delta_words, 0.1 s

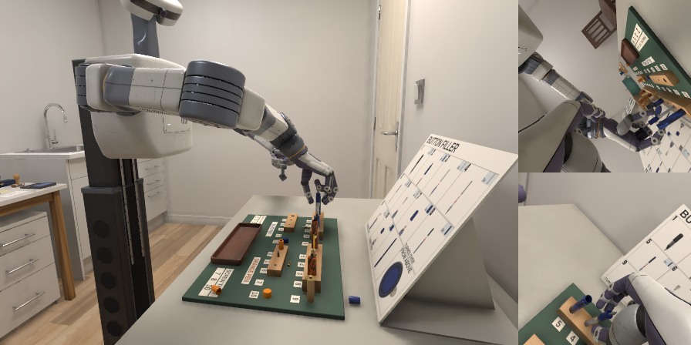R 158 231 803, 0 100 0, 100 0 -2, 22, tips 15 28 124, 24 65 126, 6 66 125, -10 40 66, -22 39 60. L 117 146 933, 60 0 -80, 80 0 60, 96, tips 15 12 123, 23 -106 124, 6 -106 125, -10 -40 66, -21 -39 60. Base. Camera 1121, -1 18 98, 100 3 0

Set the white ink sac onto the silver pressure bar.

R up 1 ccw 3 open 1t500500500i500500500m500501500r500501499l501501500 L right 0t500500500i500500500m500500500r500499500l500500500 B500500500
